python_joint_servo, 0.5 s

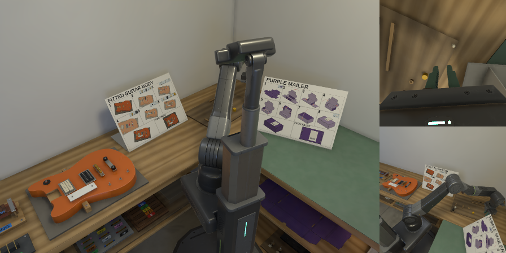R joints 41 55 47 0 78 2, 520 -486 971, 0 0 -100, -68 -74 0, 19. Torso joints 453. Base. Camera -783 451 1869, 75 -31 -59, -40 -91 -4
arm.servo_j([0.715, 0.961, 0.824, 0.000, 1.359, 0.030])
arm.gripper.move(0.019)
torso.move(0.453)
base.move(0.000, 0.000, 0.000)

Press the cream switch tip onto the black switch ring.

arm.servo_j([0.769, 1.108, 0.660, -0.004, 1.369, -0.047])
